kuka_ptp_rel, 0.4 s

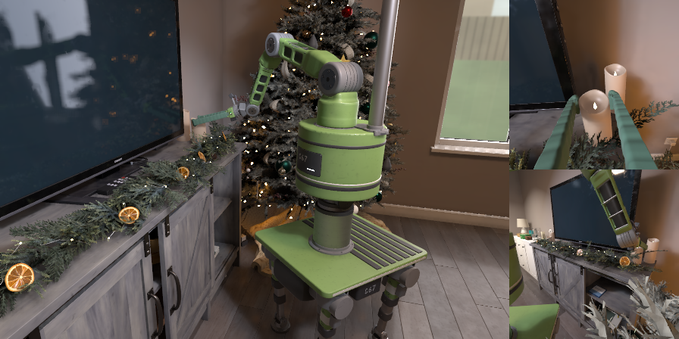R joints 88 67 82 -60 -55 26, 319 -830 478, 73 -63 -28, -64 -76 3, 77. Torso joints 41. Camera 1037 1026 838, -48 -82 -31, -87 50 2

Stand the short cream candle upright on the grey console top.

PTP_REL {A1 -0.10, A2 1.19, A3 -0.93, A4 0.23, A5 0.17, A6 -0.65}
GRIP(92.6)
